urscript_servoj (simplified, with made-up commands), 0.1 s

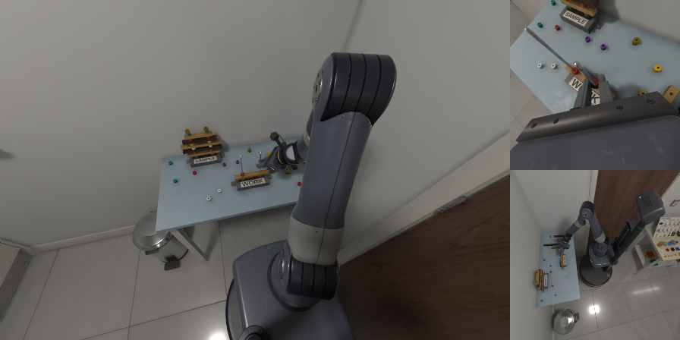R joints 22 36 111 74 44 48, 489 -10 114, 47 53 -71, 75 -66 0, 16. Torso joints 462. Base. Head -14 53. Camera 13 135 719, 59 -15 -79, -25 -97 0
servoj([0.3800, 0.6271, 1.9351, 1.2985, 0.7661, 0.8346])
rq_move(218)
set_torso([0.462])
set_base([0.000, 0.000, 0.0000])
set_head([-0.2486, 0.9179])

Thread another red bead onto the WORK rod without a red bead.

servoj([0.3813, 0.7152, 1.9375, 1.3925, 0.7436, 0.7045])
rq_move(255)
set_base([0.000, 0.000, 0.0002])
